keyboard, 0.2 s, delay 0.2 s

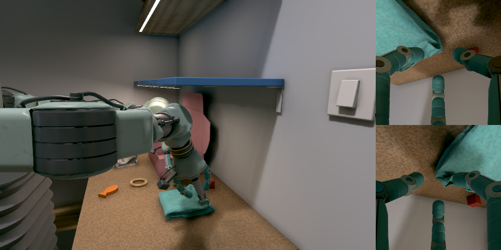R 33 305 622, 29 90 31, -28 -23 93, 42, tips 0 -29 147, 25 15 147, -25 15 147. L -8 306 788, 40 90 -15, -17 23 96, 42, tips 0 29 147, 25 -15 147, -25 -15 147. Base. Camera 385, 0 17 99, 100 -1 0

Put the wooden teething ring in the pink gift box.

R> a21 r10 s12 k1 q2 l3 z9 thumb 0 -1 0 index 2 1 0 middle -2 1 0 L> a27 r10 s1 i2 e1 l2 z9 thumb 0 2 0 index 2 -1 0 middle -1 -1 0
